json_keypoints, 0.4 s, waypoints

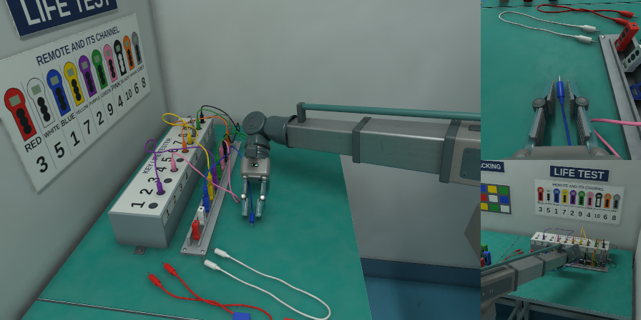R 199 654 20, -82 -1 -58, -2 100 0, 20. Base. Camera -385 571 538, 83 15 -53, 16 -99 -4
{"arm": {"points": [296.8, 656.0, 89.4, 199.1, 634.1, 20.3, 198.3, 674.5, 20.4]}, "base": [0.0, 0.0, 0.000]}

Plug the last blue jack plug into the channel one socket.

{"arm": {"points": [296.7, 656.2, 89.6, 198.7, 644.5, 20.5, 198.3, 664.5, 20.5]}, "base": [-0.2, 0.0, 0.000]}
